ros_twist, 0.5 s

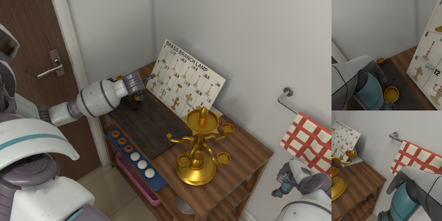R 671 -503 222, -9 24 -97, 93 37 1, 34, tips 21 20 153, 21 96 155, 9 54 93. L 652 299 71, 26 0 -97, -9 -100 -3, 39, tips 21 -17 153, 22 -99 155, 9 -54 92. Base. Camera 61 -608 1117, 44 51 -74, 76 -65 0

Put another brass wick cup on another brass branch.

right_twist: {linear: {x: 0.000, y: 0.000, z: 0.000}, angular: {x: 0.00, y: 0.00, z: 0.00}}
right_gripper: {position: 0.034}
right_thumb: {thumb_x: 0.000, thumb_y: 0.000, thumb_z: 0.000}
right_index: {index_x: 0.000, index_y: 0.000, index_z: 0.000}
right_middle: {middle_x: 0.000, middle_y: 0.000, middle_z: 0.000}
left_twist: {linear: {x: 0.009, y: 0.001, z: -0.049}, angular: {x: 0.00, y: 0.00, z: 0.00}}
left_gripper: {position: 0.037}
left_thumb: {thumb_x: 0.000, thumb_y: -0.002, thumb_z: 0.000}
left_index: {index_x: 0.000, index_y: 0.000, index_z: 0.000}
left_middle: {middle_x: 0.000, middle_y: 0.000, middle_z: 0.000}
cmd_vel: {linear: {x: 0.000, y: 0.000}, angular: {z: 0.000}}
